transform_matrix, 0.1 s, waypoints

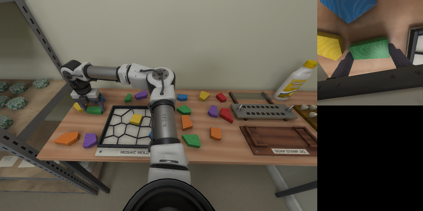R 625 432 27, 0 0 -100, 24 -97 0, 80. Base. Camera 250 15 502, 69 13 -71, 19 -98 0
matrix: 0.971 0.239 0.002 0.625 0.239 -0.971 0.004 0.432 0.003 -0.003 -1.000 0.027; gripper: 0.080
base: 0.000 0.000 0.000

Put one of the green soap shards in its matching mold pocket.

matrix: 0.970 0.242 0.009 0.624 0.242 -0.970 0.001 0.431 0.009 0.001 -1.000 0.043; gripper: 0.077
